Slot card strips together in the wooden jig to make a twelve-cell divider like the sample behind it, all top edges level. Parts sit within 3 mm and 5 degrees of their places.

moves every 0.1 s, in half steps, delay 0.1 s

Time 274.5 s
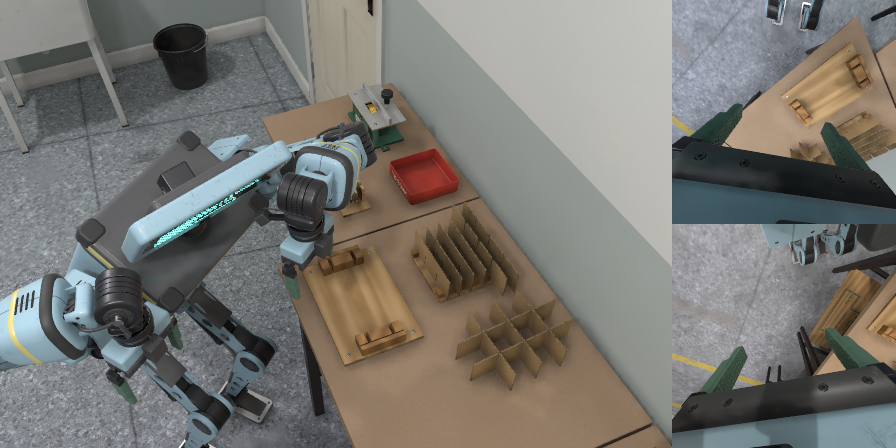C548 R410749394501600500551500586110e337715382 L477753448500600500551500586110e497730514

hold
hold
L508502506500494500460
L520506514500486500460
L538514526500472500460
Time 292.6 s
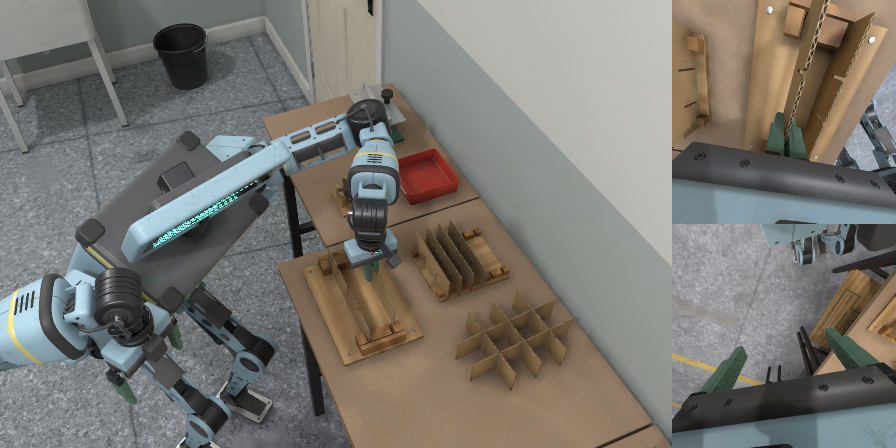C548 R410749394501600500551500586110e337715382 L507810487500600500407500464003e510756564

L500538500
L500530500
L500530500
L500532500
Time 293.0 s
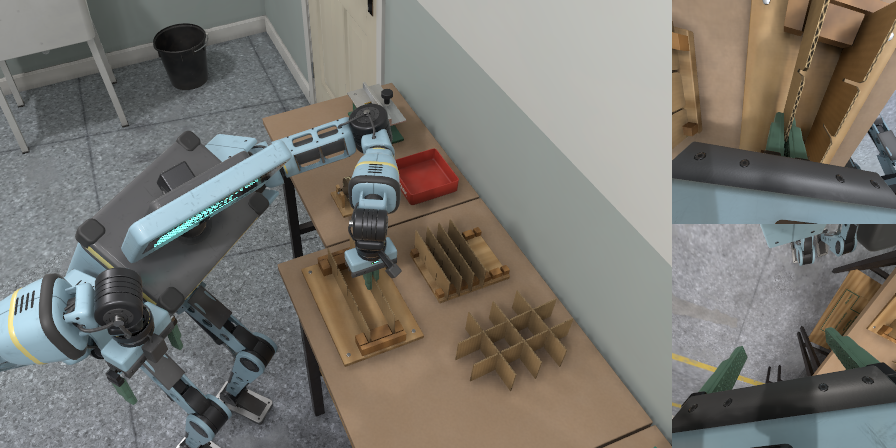C548 R410749394501600500551500586110e337715382 L507818487500600500407500464003e510760564

L500530500
L500526500e500502502
Re500500500 L500516500
Le502504500
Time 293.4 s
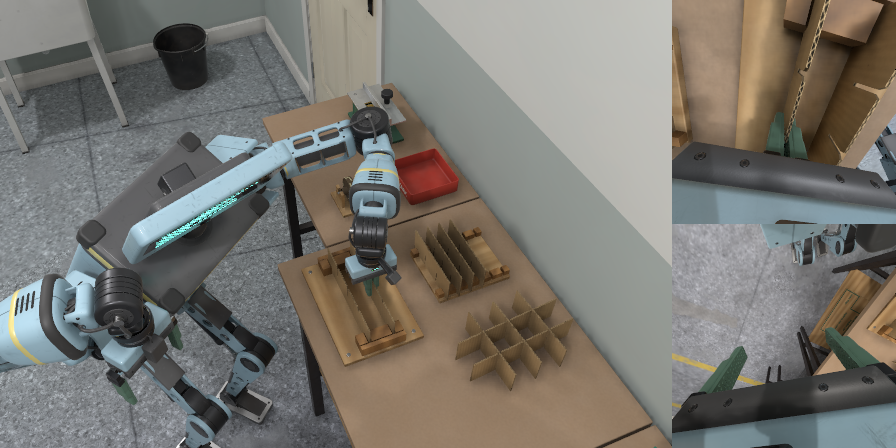C548 R410749394500600500551500586110e337715382 L507823488500600500407500464003e511760563

hold
hold
hold
hold
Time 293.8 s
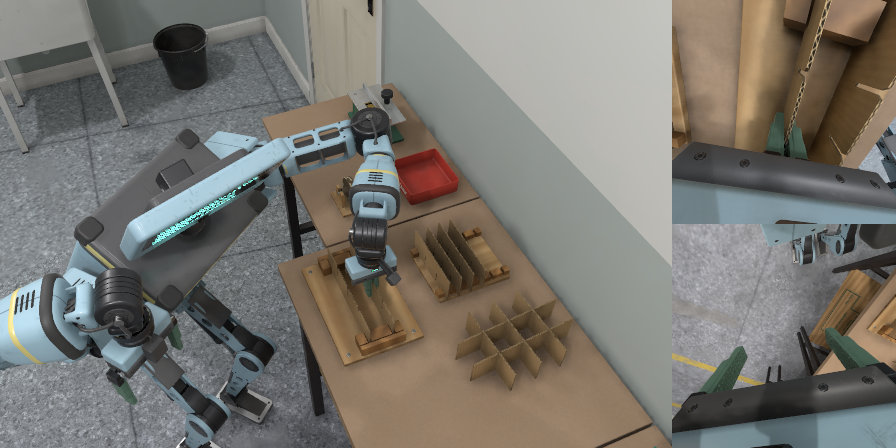C548 R410749394500600500551500586110e337714381 L507823487500600500407500464003e511762563

L500500500500500500515
hold
hold
hold
hold
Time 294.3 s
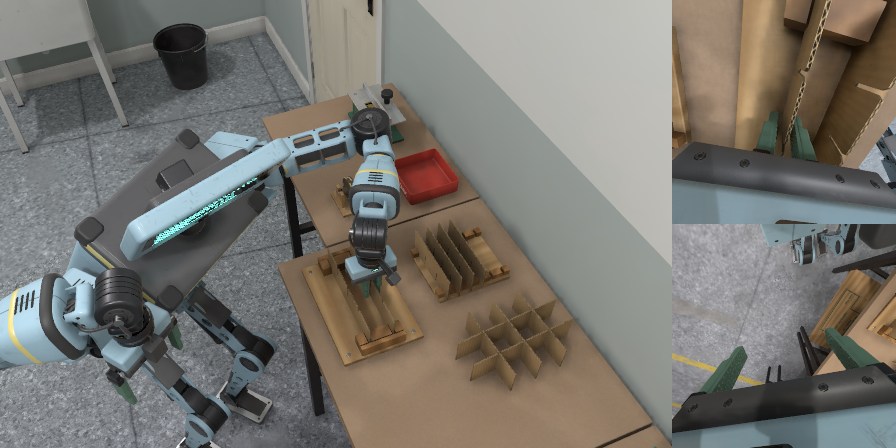C548 R410749394501600500551500586110e337714381 L507823487500600500407500464018e511762563

hold
hold
hold
L500488500
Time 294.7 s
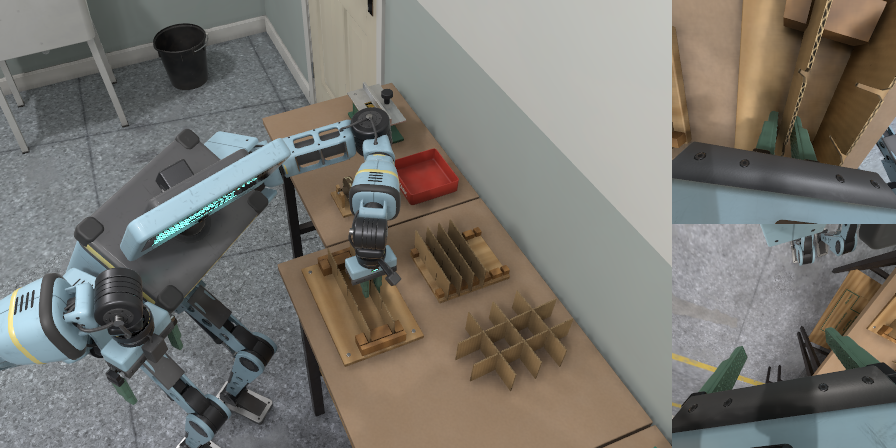C548 R410749394501600500551500586110e337714381 L507823487500600500407500464018e511762563

L500472500
L502448500
L506428502
L524420510
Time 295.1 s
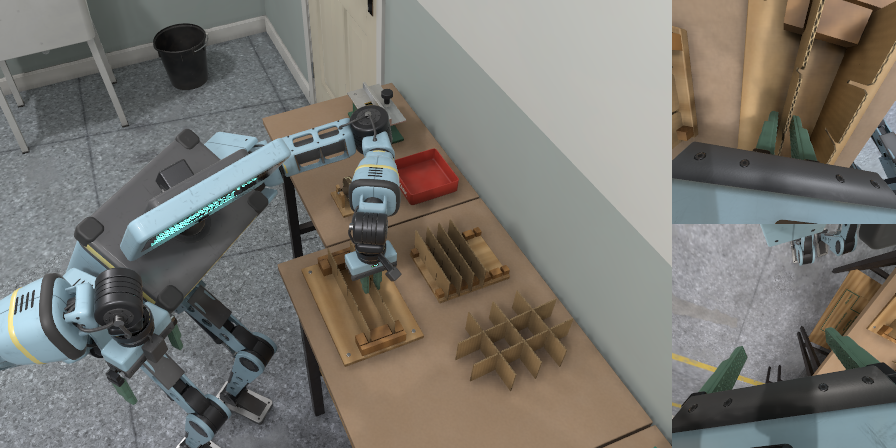C548 R410749394501600500551500586110e337714381 L507815487500600500407500464018e510758564

L548424520
L572446531e488482526
L588472539
L594490541
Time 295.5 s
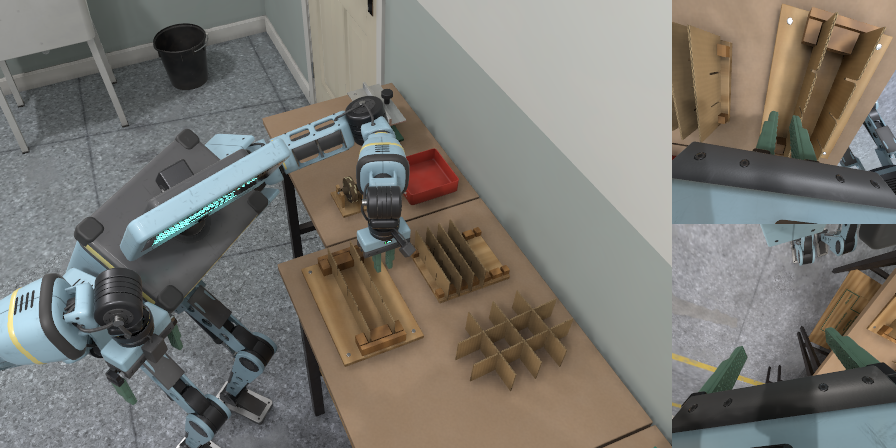C548 R410749394501600500551500586110e337714381 L517802492500600500407500464018e508754567

L594498539
L588502537
L578502533
L556502526
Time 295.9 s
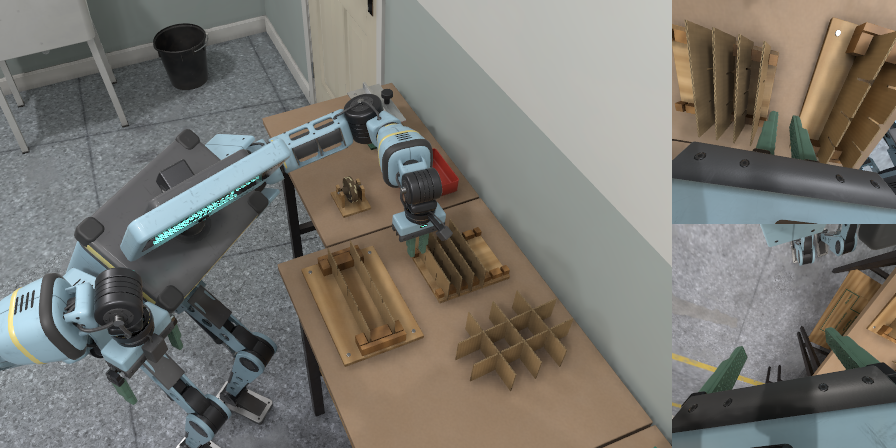C548 R410749394501600500551500586110e337714381 L539801501499600500407499464018e508757570

L532500514
L514500506
hold
hold
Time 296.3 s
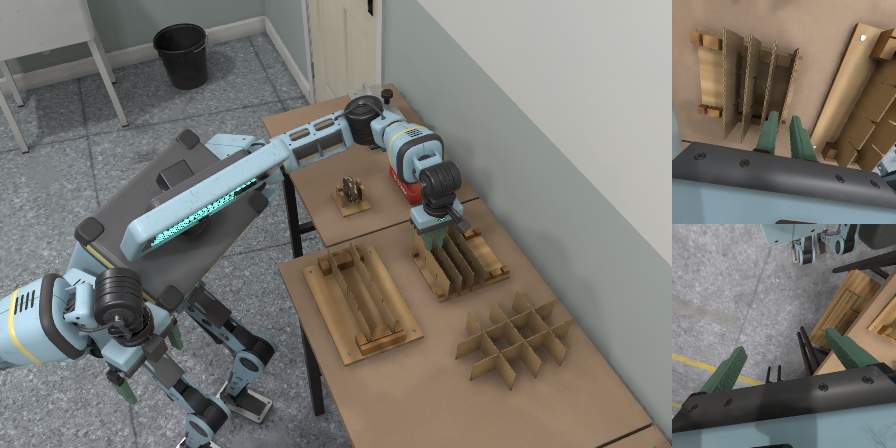C548 R410749394501600500551500586110e337714381 L545801504500600500407500464018e508757570

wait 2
L500508498
L500520498
L500540500e500508504
L500556500
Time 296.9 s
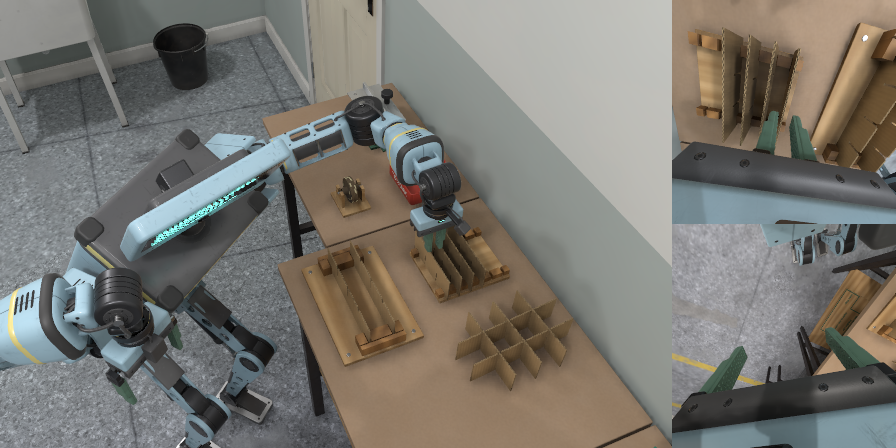C548 R410749394501600500551500586110e337714381 L545804504500600500407500464018e508758570

L500564500
L500566500
L500554500
L500538500
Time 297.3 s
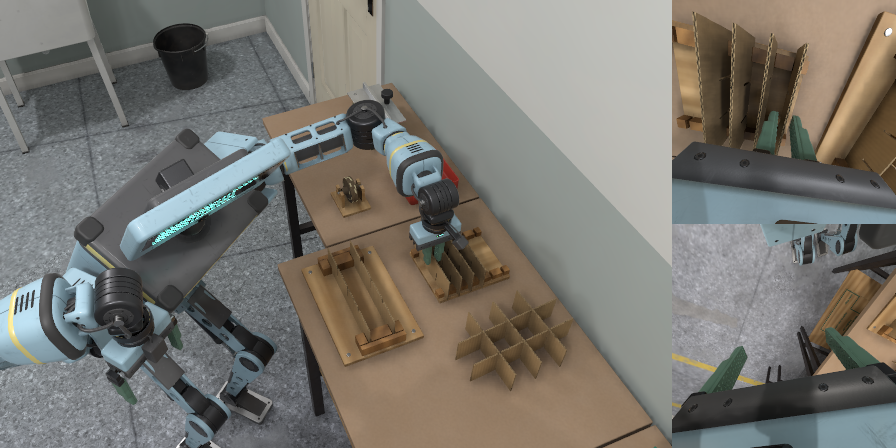C548 R410749394500600500551500586110e337714381 L545817504500600500407500464018e508763571

L500522500
L500514500
hold
L500502500
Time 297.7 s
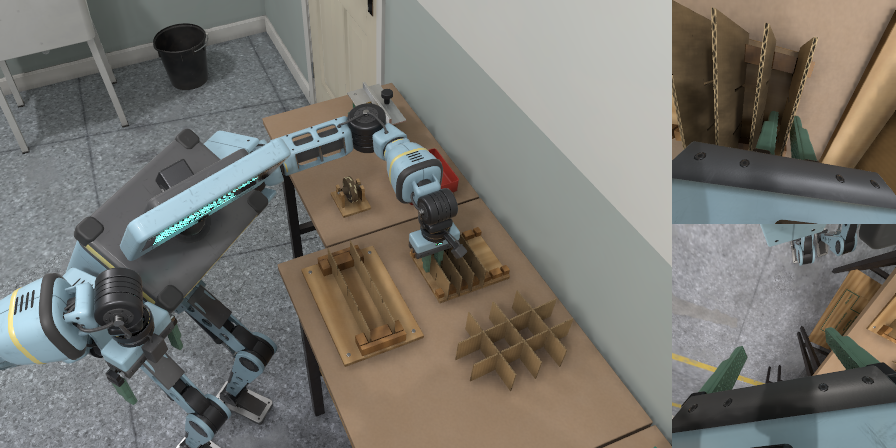C548 R410749394501600500551500586110e337714381 L545822504500600500407500464018e509764571

L500500500500500500482
hold
hold
hold
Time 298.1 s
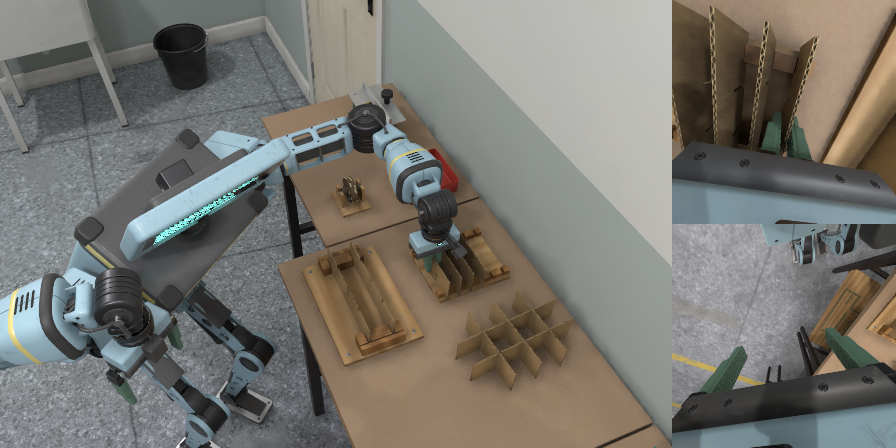C548 R410749394501600500551500586110e337714381 L545822504500600500407500464003e509765571

hold
hold
L500488500
L500474500
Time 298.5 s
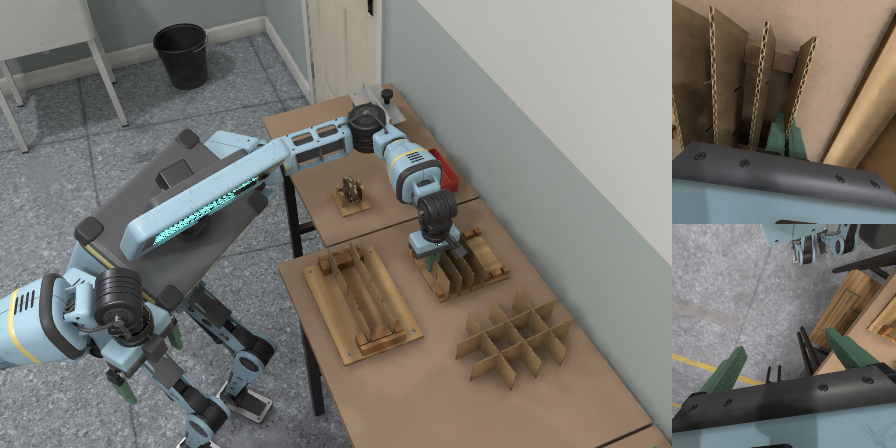C548 R410749394501600500551500586110e337714381 L545822504500600500407500464002e509765571

L500448500
L498428498500502500500
L484418492500516500500e496464496
L468422486500532500500
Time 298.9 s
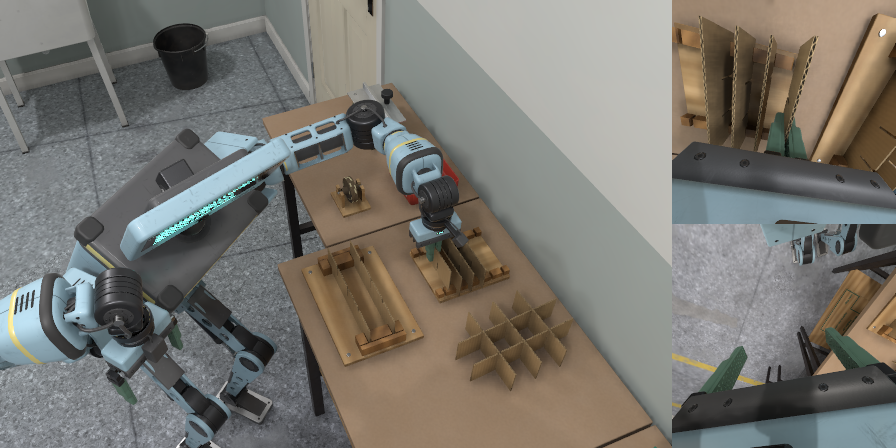C548 R410749394500600500551500586110e337714381 L544807503500600500405500469002e508759571

L456444482502544500500
L448470478502550500500
L446486476500554500500
L446494478500554502500
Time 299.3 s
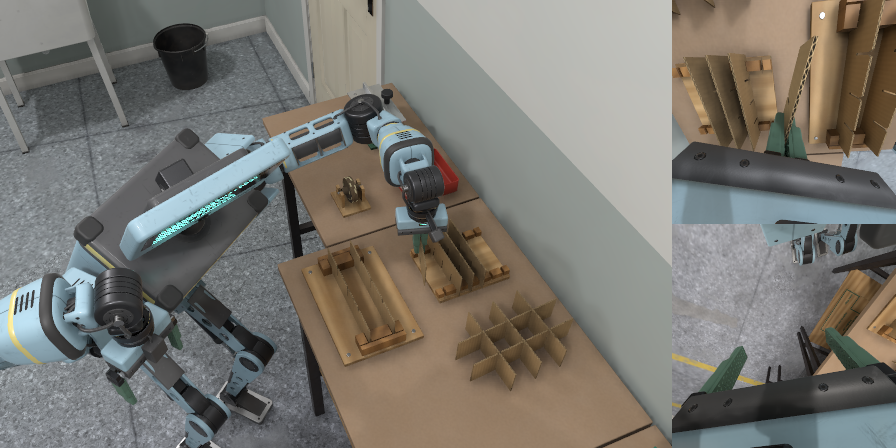C548 R410749394500600500551500586110e337714381 L533799499501600500400501505002e508756570

L446498478500554502500
L446500476500554502500e500490494
L446500476500552500500e502492488
L446498476500552500500e504498488
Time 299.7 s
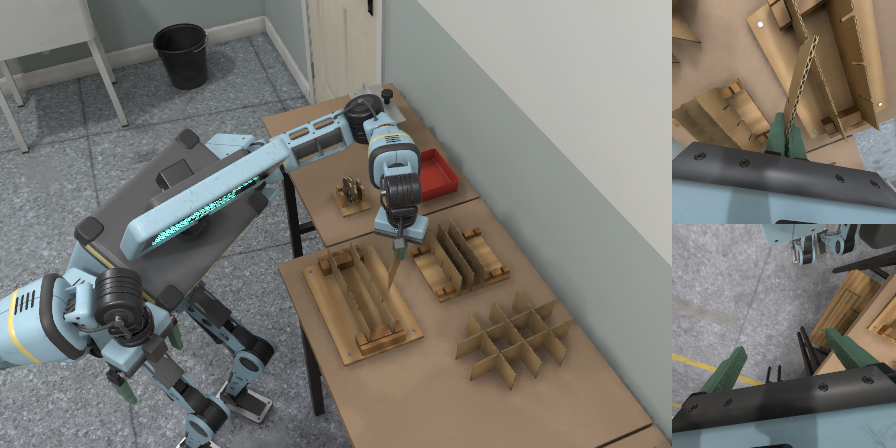C548 R410749394500600500551500586110e337714381 L523799495500600500408500539002e508755569

L448500478500554502500e504498488
L448502478500554502500
L446502478500554500500
L446502478500552500500
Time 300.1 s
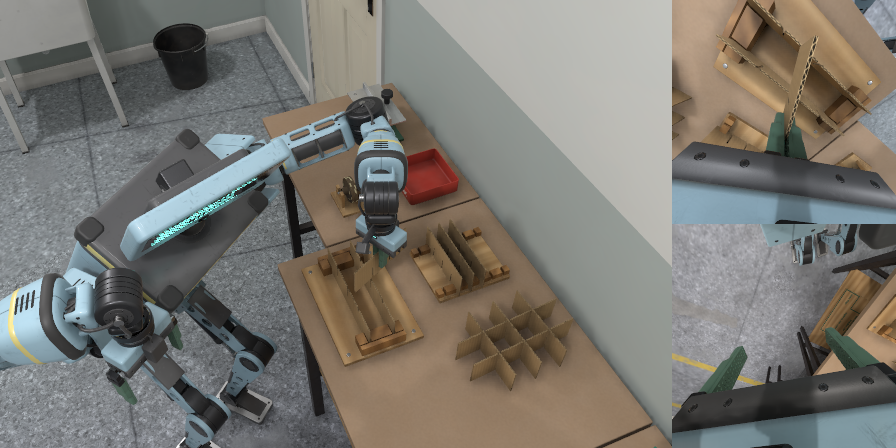C548 R410749394500600500551500586110e337714381 L510799489500600500435500576002e509754565

L450506478500548502500
L458510480500542502500
L472514488500530500500
L482516494500516500500
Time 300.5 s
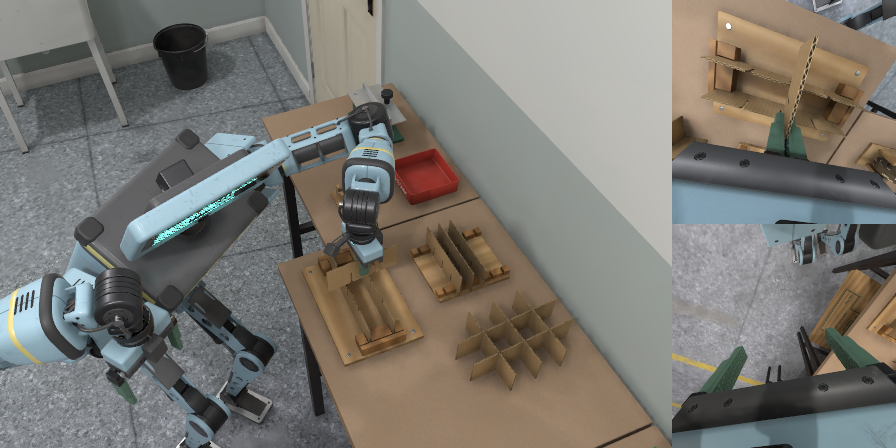C548 R410749394501600500551500586110e337714381 L501801485500600501461499592002e511755560

L492510498498506500500
hold
hold
hold
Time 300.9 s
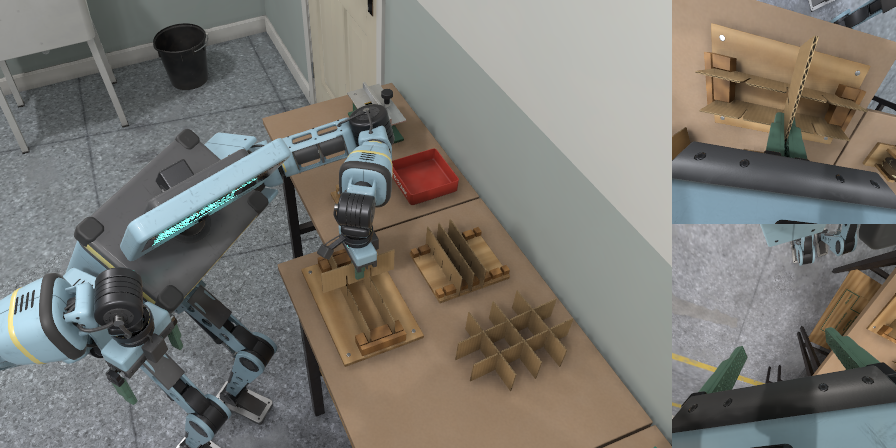C548 R410749394501600500551500586110e337714381 L500802485500600500464500593002e511756560

hold
L502510500e500500500
L502522500502500500500e500500496
L500530500
L500534500
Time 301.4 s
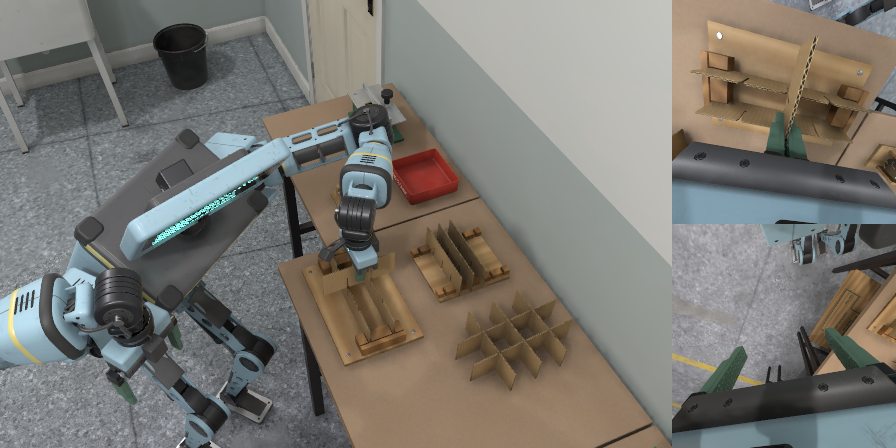C548 R410749394500600500551500586110e337714381 L500806485500600501464499593002e511757560

L500534500
L500538500
L502540500
L500540500
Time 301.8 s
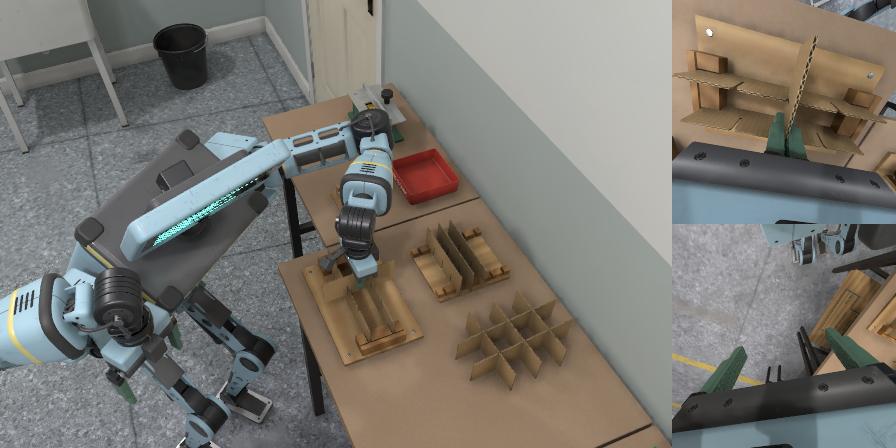C548 R410749394501600500551500586110e337714381 L500813485500600501464499593002e512760560

L500540500
L500540502
L500536500
L500530500
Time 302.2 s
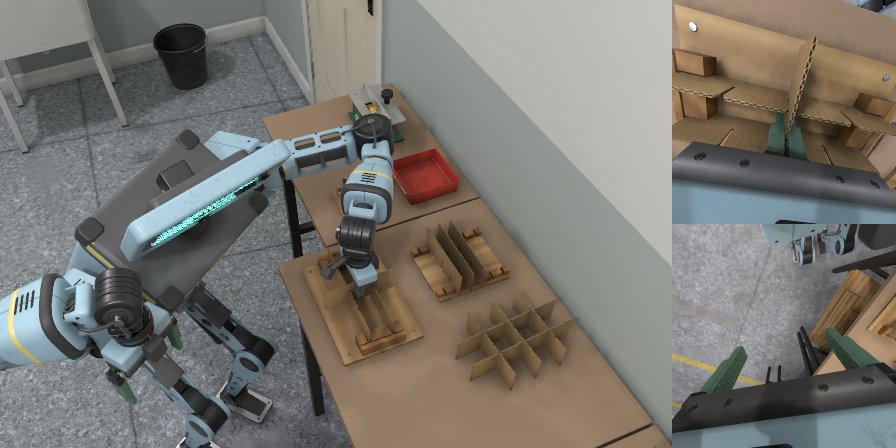C548 R410749394501600500551500586110e337714381 L500821485500600501464499593002e512764560

L500518500
hold
hold
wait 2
L500506500500500500516
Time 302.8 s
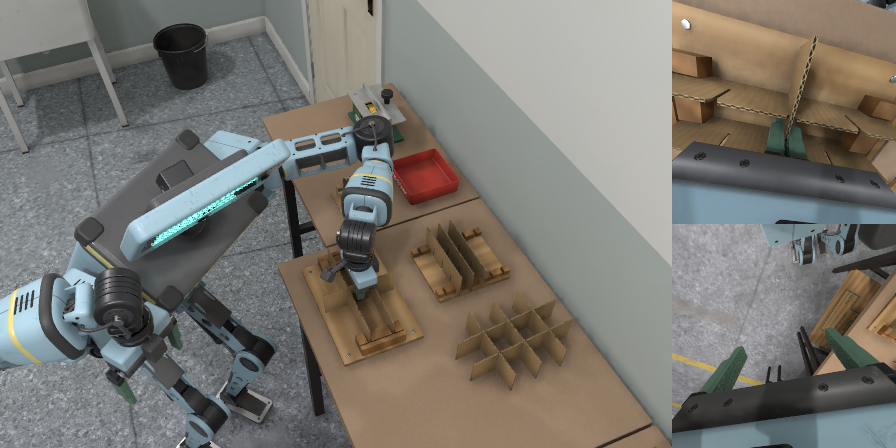C548 R410749394501600500551500586110e337714381 L500822485500600500464500593002e512765560

L500502500
hold
hold
hold
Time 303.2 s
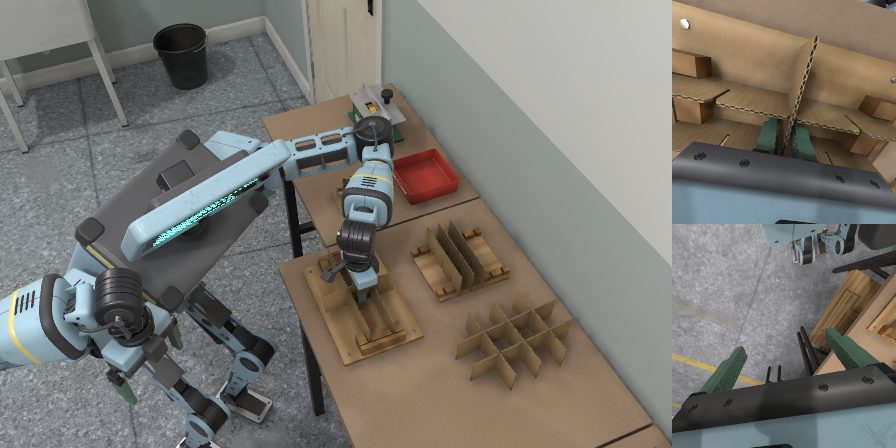C548 R410749394501600500551500586110e337714381 L500822485500600500464499593018e512765560

L500486500
L502468500e498478502
L504440502500498500500
L510420504500492500500
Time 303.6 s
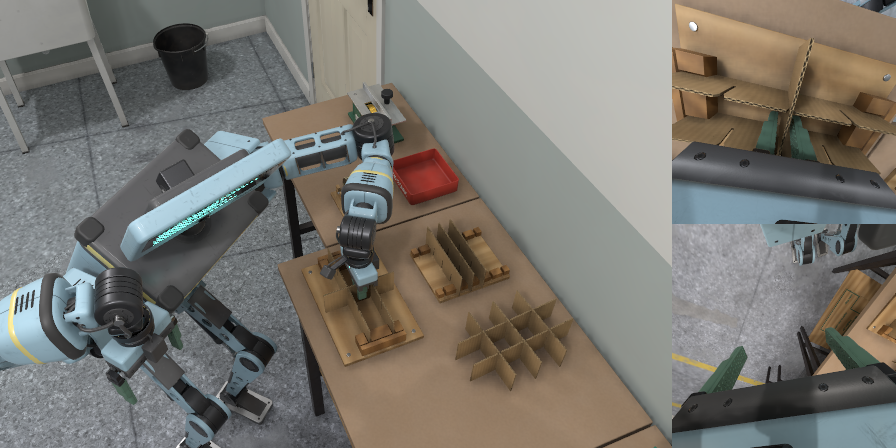C548 R410749394501600500551500586110e337714381 L500815485500600500464500593018e512761560

L532420514500474500500
L558434524500456500500
L574460529500446500500
L578480531500442500500e490490526
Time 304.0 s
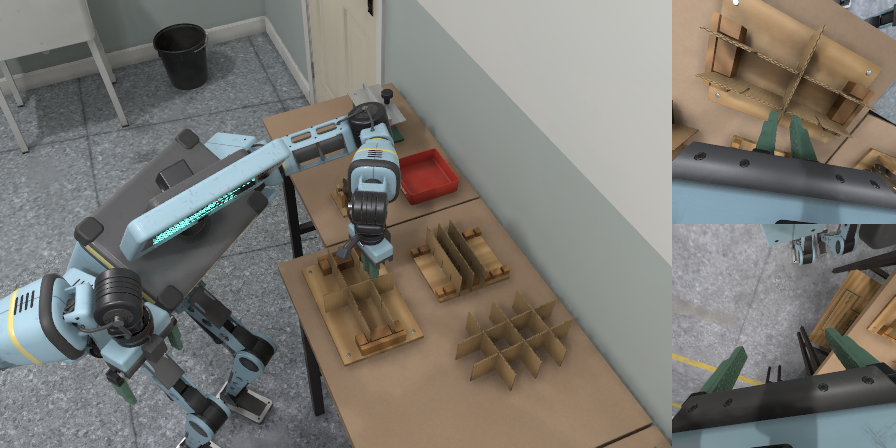C548 R410749394501600500551500586110e337714381 L511801489500600500439500579018e510757565

L578494531500442500500
L578498531500442500500
L578502531500442500500
L578502531502442498500
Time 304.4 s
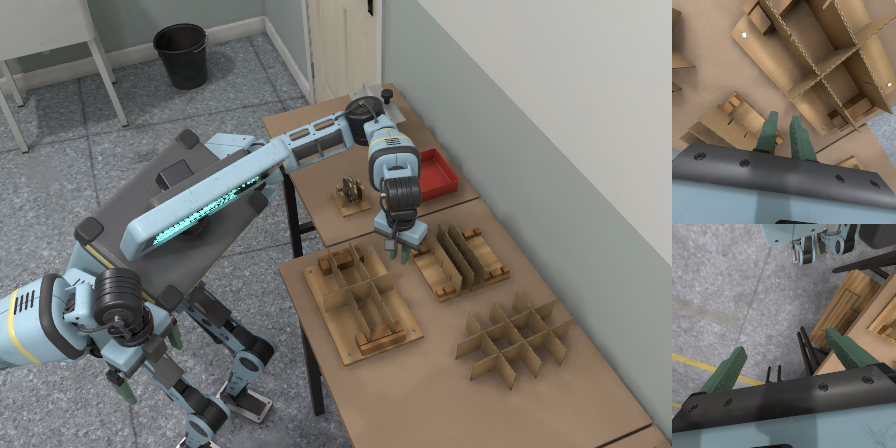C548 R410749394501600500551500586110e337714381 L528800496499600500411499545018e508757569

L578502531502442498500
L576500531500442500500
L576500533500442500500
L576500531500444498500e502494492
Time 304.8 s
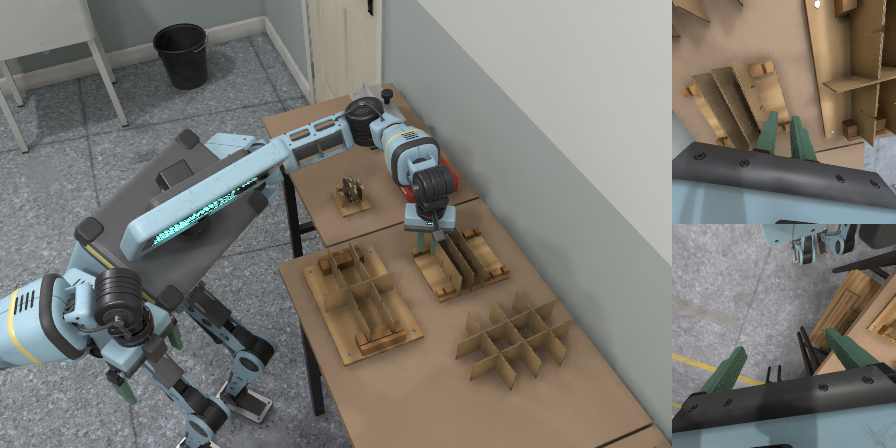C548 R410749394501600500551500586110e337714381 L545801504499600500400499502018e508758569

L572500527500448498500
L564500525500452498500
L546502520500464498500
L530502512500478498500
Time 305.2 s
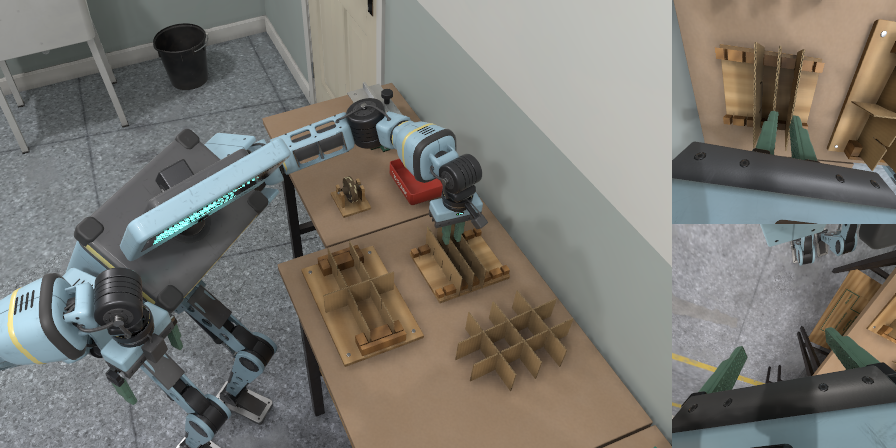C548 R410749394501600500551500586110e337714381 L558801509499600500405499468018e509757567

L514500506
L504500502500498500500
hold
hold
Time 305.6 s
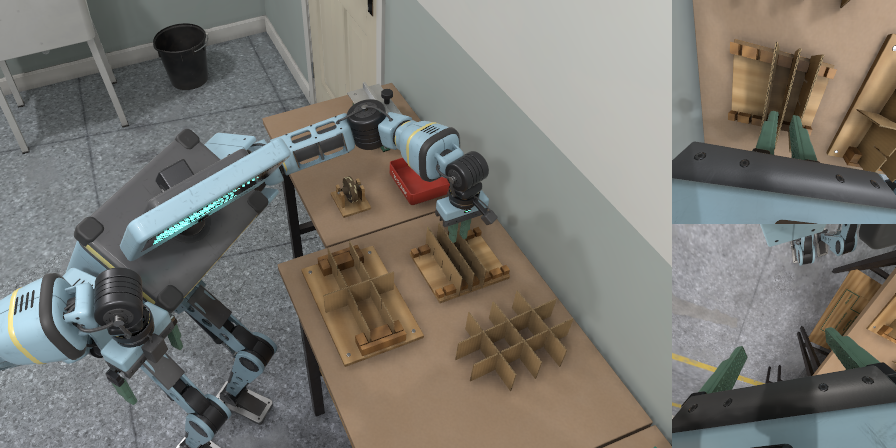C548 R410749394501600500551500586110e337714381 L560801510500600500407500464018e509757566

hold
L500508498
L500520498
L500538500
L498554500
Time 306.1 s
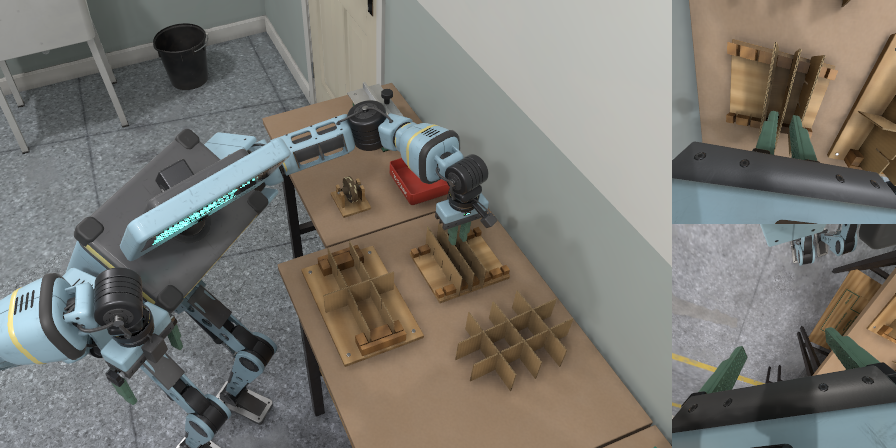C548 R410749394501600500551500586110e337714381 L560805510500600500407500464018e509759567

L498566500
L500566500
L500552502
L500536500
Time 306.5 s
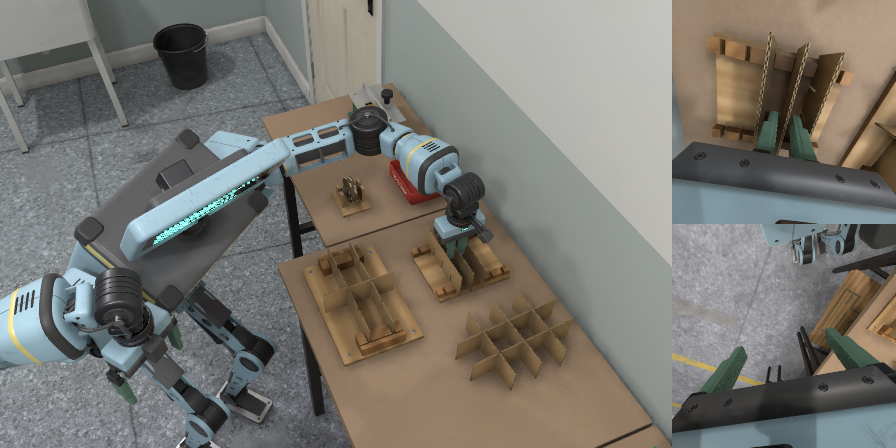C548 R410749394501600500551500586110e337714381 L560818510500600500407500464018e510764568

L500524500
L500514500
L500506500
hold
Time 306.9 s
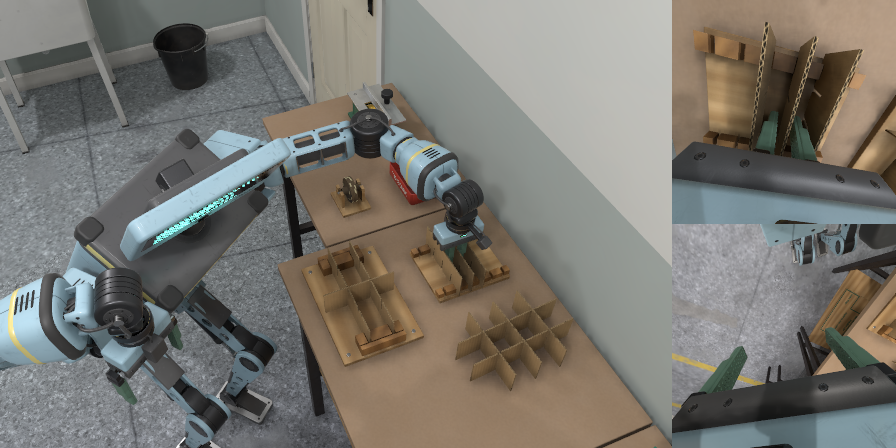C548 R410749394501600500551500586110e337714381 L560822510500600500407500464018e510766568

L500500500500500500482
hold
hold
hold
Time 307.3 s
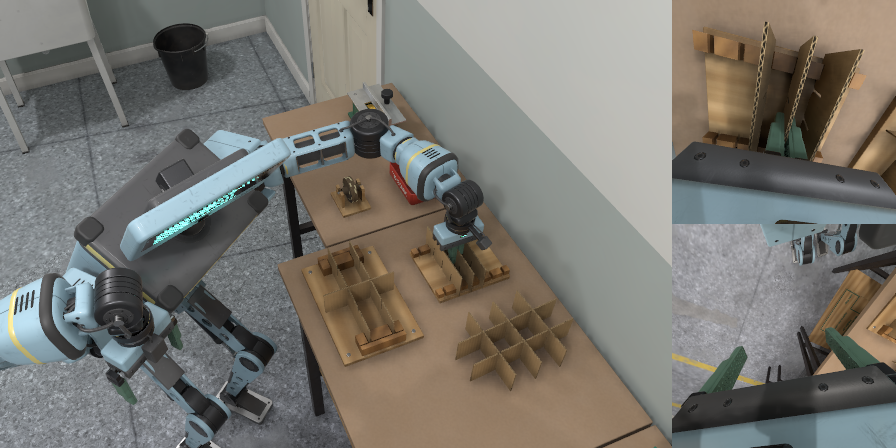C548 R410749394501600500551500586110e337714381 L560822510500600500407500464003e510766568

hold
hold
L500488500e500486498
L500472500
L500448498
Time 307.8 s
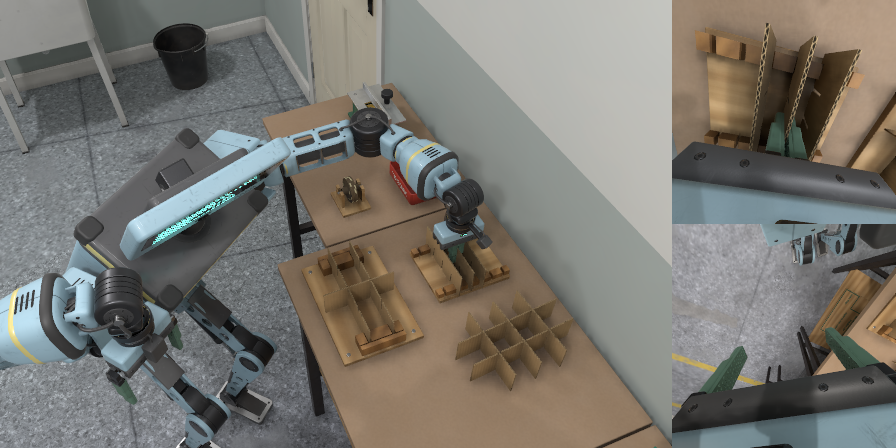C548 R410749394501600500551500586110e337713381 L560819510500600500407500464002e510764568

L496430498500502500500
L478418496502516500500
L456422494502530500500
L438444493500542500500
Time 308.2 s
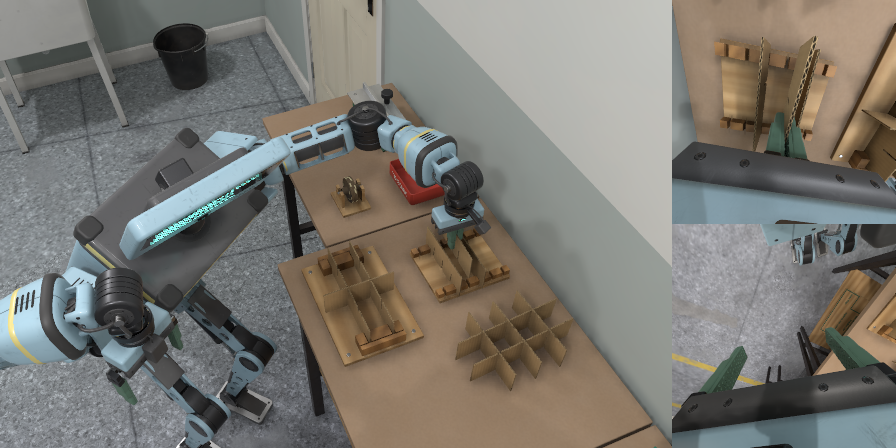C548 R410749394500600500551500586110e337713381 L555803509500600501403500475002e509758569

L426468491500550500500
L422486491500554502500
L420494489500554502500
L420500489500554502500e490496520
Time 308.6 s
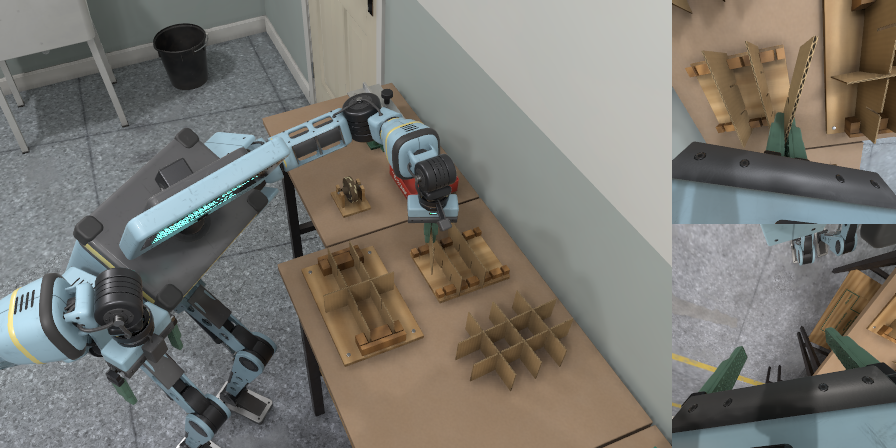C548 R410749394500600500551500586110e337713381 L539798507500600500401500514002e506758574

L420502489500554502500
L422500491500554502500
L422500491500554502500
L420502489500554502500
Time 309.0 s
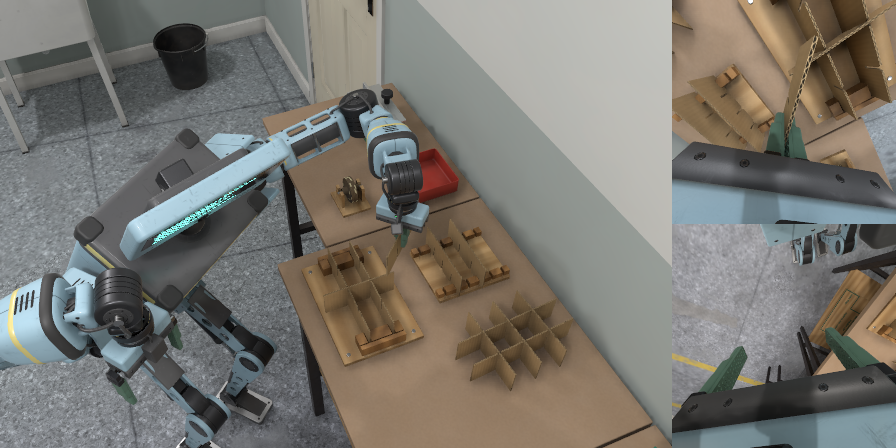C548 R410749394501600500551500586110e337714381 L521798504500600500415500553002e505757577

L420500489500554500500
L422500489500554500500e500492494
L422502489500552502500e500488494
L428506491500548502500e502492490
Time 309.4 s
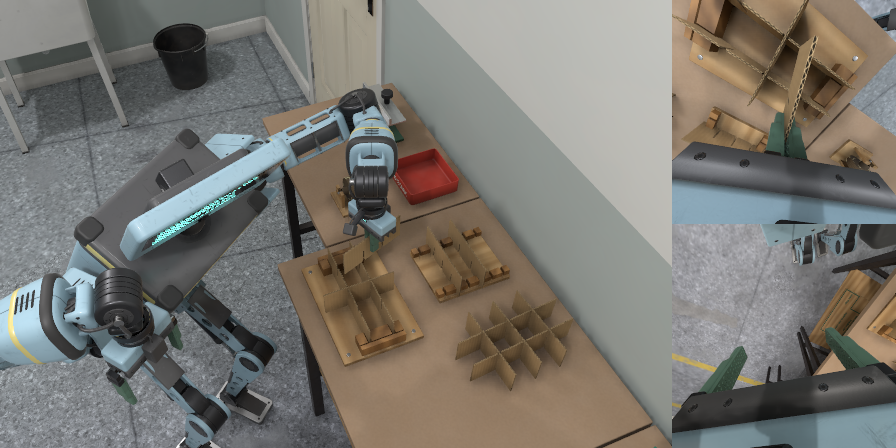C548 R410749394500600500551500586110e337714381 L504799502500600500443500582002e505756577

L438508491500542502500
L456514494500530502500
L476518496500516500500
L492512498500506500500
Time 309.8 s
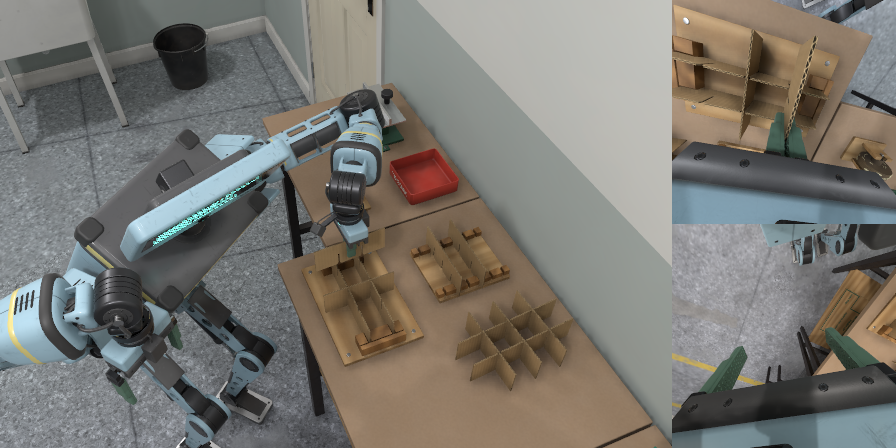C548 R410749394501600500551500586110e337714381 L494801500500600500463500593002e506756575

L498504500
hold
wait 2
L500510500
L500520500
